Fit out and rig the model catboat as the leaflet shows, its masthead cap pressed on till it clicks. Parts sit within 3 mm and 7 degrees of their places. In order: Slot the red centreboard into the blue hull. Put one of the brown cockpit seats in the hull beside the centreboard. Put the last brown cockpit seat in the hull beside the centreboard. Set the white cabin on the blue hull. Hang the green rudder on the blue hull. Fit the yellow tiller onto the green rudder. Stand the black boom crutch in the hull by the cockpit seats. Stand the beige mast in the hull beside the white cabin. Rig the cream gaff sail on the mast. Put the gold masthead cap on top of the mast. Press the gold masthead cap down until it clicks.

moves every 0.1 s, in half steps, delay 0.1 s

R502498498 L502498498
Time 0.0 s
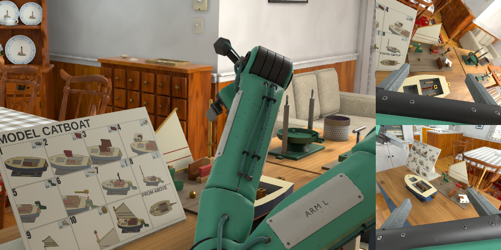C513 R626550587404529496488475596110e712621594 L524553528483543589583457536110e511593415

R502494500 L502494498
R502484500e500486498 L502484500e500484500
R502470500e502472496 L502470500e500470500
R504456498e500460498 L504456498e500458500
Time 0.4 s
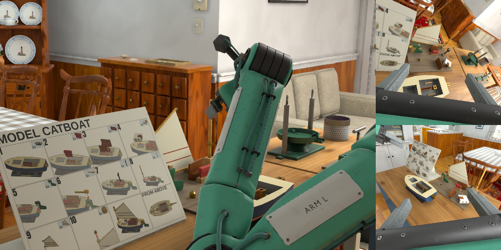C513 R625548587404529496488476596110e712619594 L524551528484543589583457536110e511591415

R504448498e496450506 L504446498e494446500
R502442498e495446510 L502442498e492440501
R502450500e498452504 L502450500e496450500
R502456500e502458498 L502456498e500458500
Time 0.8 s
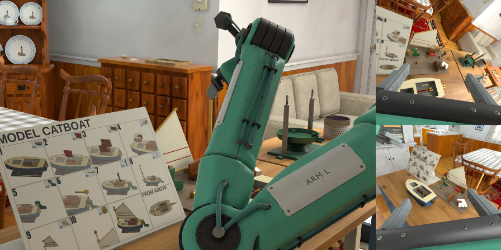C513 R625537587404529496489475596110e711609595 L524540528484543589583457536110e510581415

R504456498e502458498 L502454498e500458500
R504454498e500456500 L502452498e498454500
R502458498e500460498 L502456500e500458500
R502458500e500460498 L504458500e500458500
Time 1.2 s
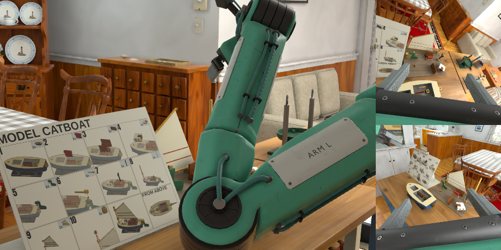C513 R626527587404529496489476596110e711597595 L524530528484543589583457536110e510569415

R502458498e500460498 L504458498e500458500
R504460498e500462496 L502458498e502462500
R504470498e503472486 L502468498e508474501
R502484500e503486488
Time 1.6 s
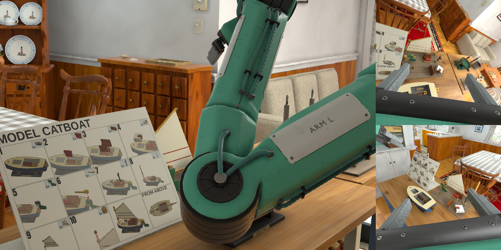C513 R626519587404529496488475596110e712589594 L524522528484543589583457536110e511562415

hold
hold
R502496500
hold
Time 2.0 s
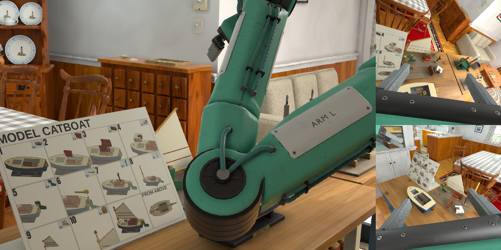C513 R625519587404529496488476596110e712589594 L524522528484543589583457536110e511562415

L504496498
B500500504
B500500514
B500500526
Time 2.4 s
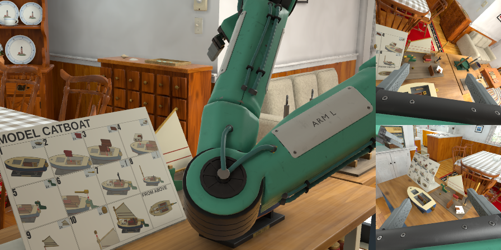C513 R624519587404529494487476596110e710589595 L524522526482543588582457537110e512561413

B500500537
B500500548
B500499557
B500499566
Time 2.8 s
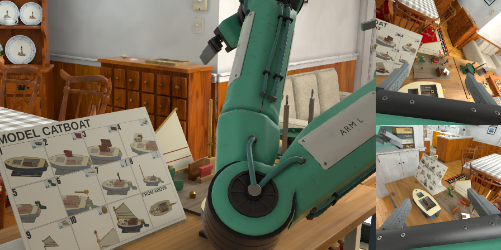C513 R609519581406529482474476593110e694589601 L518522508470543585577457548110e521561395

B500499572
B500500576
B500500579
B500500582
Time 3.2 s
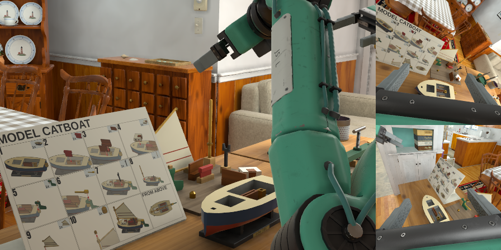C513 R590519571411529464457476587110e673589605 L514522481455543578566457562110e536562374

B500499581
B500499578
B500499574
B500500568
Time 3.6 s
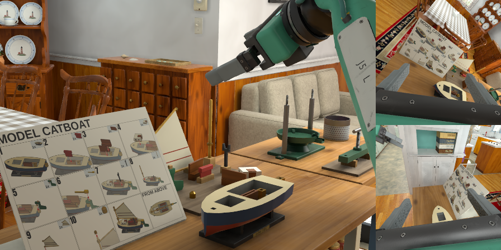C513 R567519551423529443436476573110e635589605 L517522445436543564548457576110e569562345

B500500560
B500500550
B500500540
B500500530
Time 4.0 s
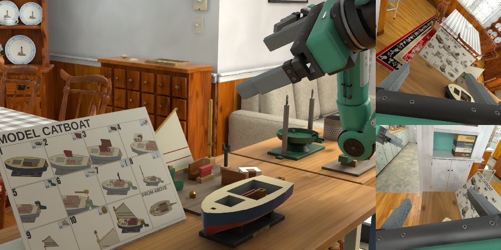C513 R556519536433529432426475562110e615589600 L523522424427543554536457583110e590562333

B500500518
hold
hold
hold
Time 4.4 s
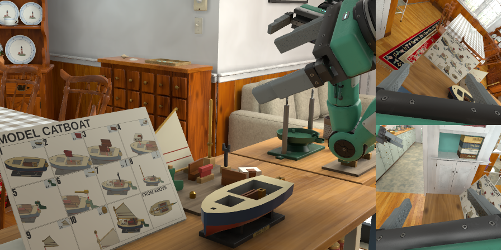C513 R554519533435529429424476560110e611589599 L525522420426543551533457584110e595561331

hold
hold
R497504518502500498481
R491512539502500496462
R483526561504500494500
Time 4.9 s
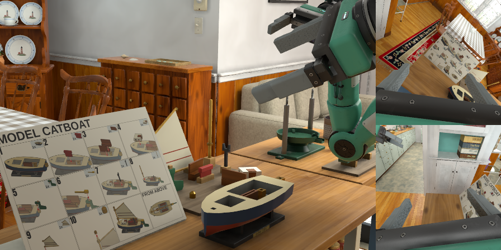C513 R554520535435530430424476560090e613589600 L524522420426543551533457584110e595561331

R480538576507502491475
R476550586509502487500e545506517
R475558590511502485481e545504517
R475562590511502483500e542498519
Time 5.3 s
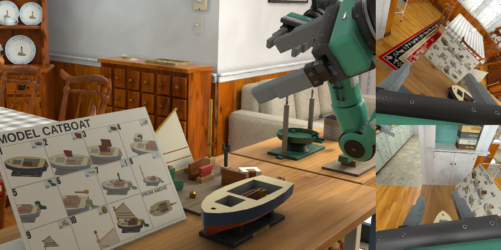C513 R549527549437537431423478559054e621590603 L525522420426543551533457584110e595561331

R475564590513504483500e540492523
R477566590513504483500e534488524
R477566590515504483500e528484524
R477566590515506481500e522482524
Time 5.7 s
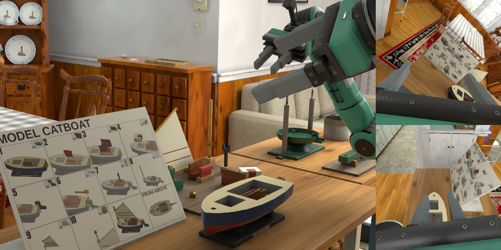C513 R543543571442551437421484559035e631589608 L525522420426543551533457584110e595562331

R476566588514506479500e516478525
R476568588514506479500e512476525
R478568586515504481500e508476523
R478570588515506481500e506476522
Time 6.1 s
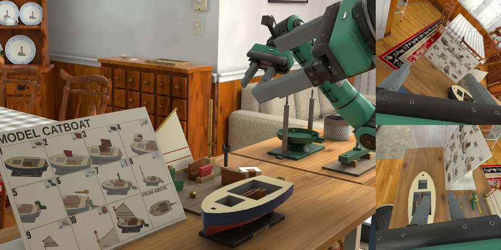C513 R538557589449565444421489560035e634584613 L525522420426543551533457584110e595562331

R478568588515506481500e499476520
R476568586515506483500
R476570584515506483500
R476570584513506483500
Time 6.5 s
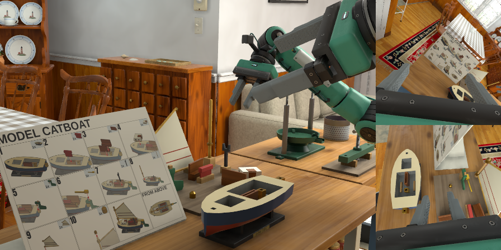C513 R533572607457577453422494562035e633579617 L525522420426543551533457584110e595561331

R478572584513506483500
R476574580513506485500e472484504
R476576576513506485500e466488499
R475574566511506487500e464490497
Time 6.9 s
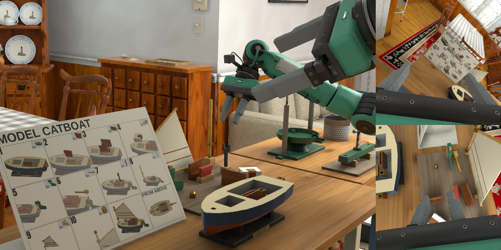C513 R528588625465585461424498565035e628575619 L525522420426543551533457584110e595561331

R478568552509506489500e467494494
R484558529506504494500
R489544511504502498500
R494522500
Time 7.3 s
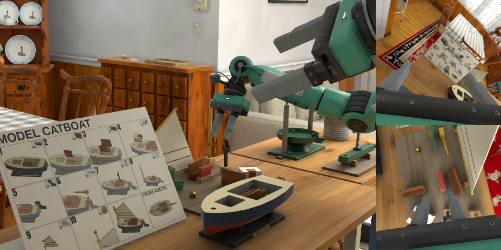C513 R524601634470589466425501567035e624574618 L524522420426543551533457584110e595561331

R498506496502500500500
hold
hold
hold
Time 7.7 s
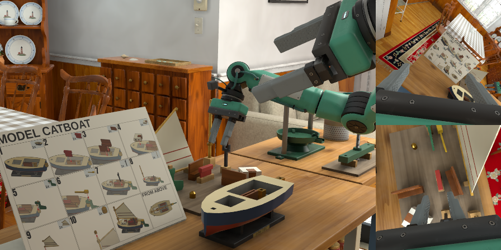C513 R523604634471590467426500567035e623575618 L525522420426543551533457584110e595561331

hold
R504496498
R504494498
hold
hold
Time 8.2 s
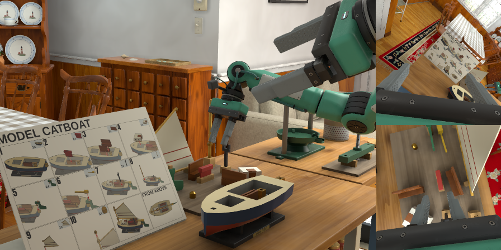C513 R523604634471590467426500567035e623575618 L525522420426543551533457584110e595561331

hold
R485522485
R470548470500498498500
R463562465500496498500
R468558470500496500500
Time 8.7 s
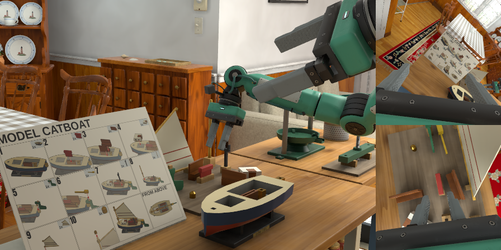C513 R519611630472590467425501566035e619577614 L525522420426543551533457584110e595561331

R480552477e476518474
R491540487
R497526492
R500512496
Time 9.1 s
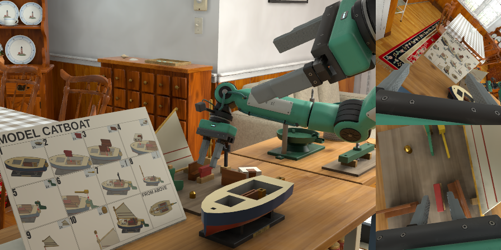C513 R515621626472590466424501565035e616580610 L525522420426543551533457584110e595562331

hold
R502500500
R502498500500500500465
hold
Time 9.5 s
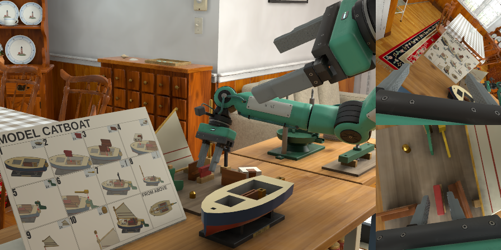C513 R514622626472590466424501565035e616580610 L525522420426543551533457584110e595562331

hold
R502498500
hold
hold
R502480500
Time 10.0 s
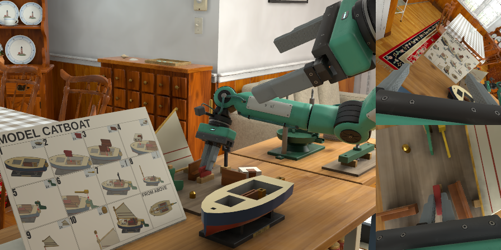C513 R514622626472590466424501565012e616580610 L525522420426543551533457584110e595562331

R502458498
R505438490
R508430475
R516432451502500498500e510502503
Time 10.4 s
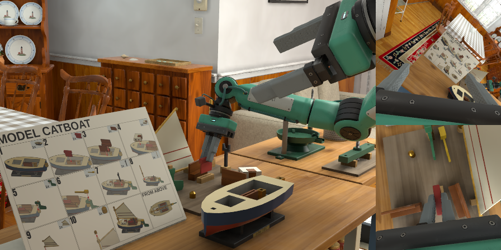C513 R515611624472590466424501565012e617578613 L525522420426543551533457584110e595562331

R525440426e516514497
R531454407502500498500e522520494
R533464401502498498500e519520493
R535474399504498496500e515522487
